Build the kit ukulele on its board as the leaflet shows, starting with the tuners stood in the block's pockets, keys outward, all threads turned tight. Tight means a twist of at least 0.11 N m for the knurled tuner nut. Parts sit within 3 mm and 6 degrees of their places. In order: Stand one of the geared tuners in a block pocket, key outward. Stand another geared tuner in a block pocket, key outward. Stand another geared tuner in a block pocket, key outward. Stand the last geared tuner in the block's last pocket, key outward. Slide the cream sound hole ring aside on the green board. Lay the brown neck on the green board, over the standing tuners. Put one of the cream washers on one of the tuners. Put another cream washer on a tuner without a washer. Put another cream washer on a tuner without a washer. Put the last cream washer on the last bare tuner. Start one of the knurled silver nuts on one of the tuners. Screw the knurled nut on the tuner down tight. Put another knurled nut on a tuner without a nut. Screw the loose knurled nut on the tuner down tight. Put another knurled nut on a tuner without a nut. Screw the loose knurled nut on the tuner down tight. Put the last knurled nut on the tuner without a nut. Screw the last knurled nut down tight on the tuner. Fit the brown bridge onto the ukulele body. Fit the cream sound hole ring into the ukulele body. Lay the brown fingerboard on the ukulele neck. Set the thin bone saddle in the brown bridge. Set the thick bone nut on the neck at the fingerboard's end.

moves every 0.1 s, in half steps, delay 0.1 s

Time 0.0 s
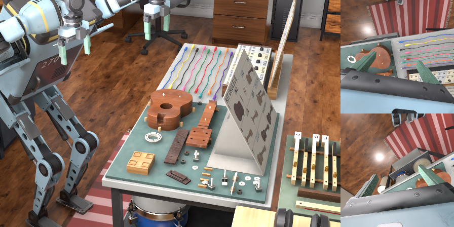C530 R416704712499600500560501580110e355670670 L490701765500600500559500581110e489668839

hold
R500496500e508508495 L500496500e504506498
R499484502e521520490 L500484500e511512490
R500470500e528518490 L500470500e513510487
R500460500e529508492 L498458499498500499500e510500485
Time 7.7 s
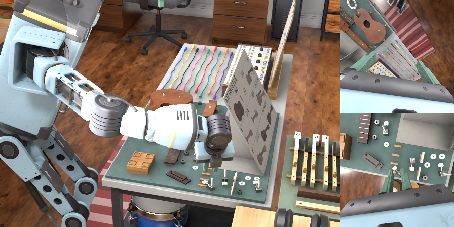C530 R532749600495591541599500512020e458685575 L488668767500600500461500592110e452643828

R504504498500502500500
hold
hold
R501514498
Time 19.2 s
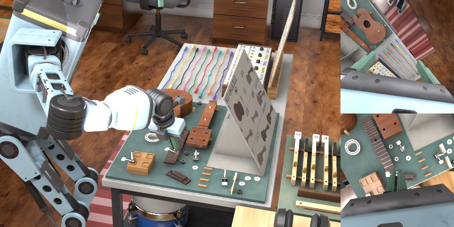C530 R502743625523592530589492455004e432677559 L488668768500600500461500592110e452643828

R393508547496464502500
R402520541495468504500
R434524529496476502500
R464524515499486502500
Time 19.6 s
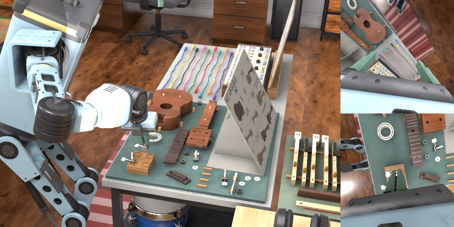C530 R478745635514594532598492480004e425678557 L488668768500600500461500592110e452644828

R486516507
R496504502500498500500
hold
R500500500
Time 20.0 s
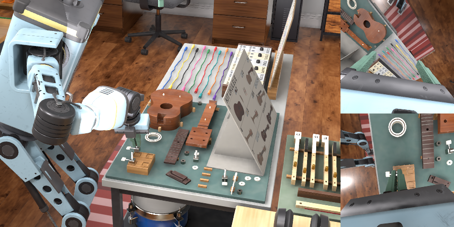C530 R474748637511594532599493486004e425679557 L488668768500600500461500592110e452644828

R500502500
R500512500
R500518500
R500516500
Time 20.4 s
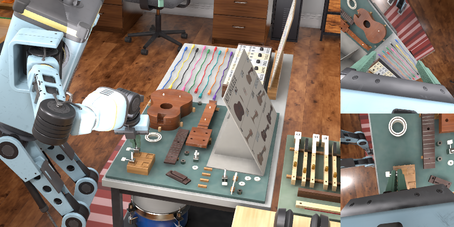C530 R474750637511594532599493487004e425679557 L488668768500600500461500592110e452644828

R500510500
R498504503
R496504507502500504500
R498504503513500509500
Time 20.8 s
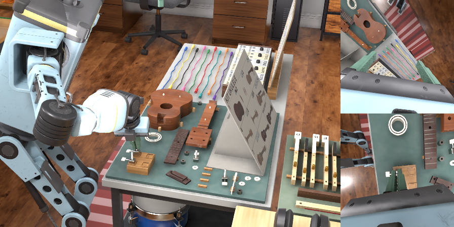C530 R473751637511594532599493487004e426680557 L488668768500600500461500592110e452644828

R502504497521500511500
R502504497516500508500
R502504497
hold
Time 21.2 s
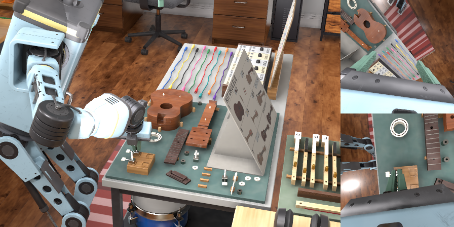C530 R474752637505590542599501486004e424680557 L488668767500600500461500592110e452644828

R501504498
hold
hold
R501504498498500499511
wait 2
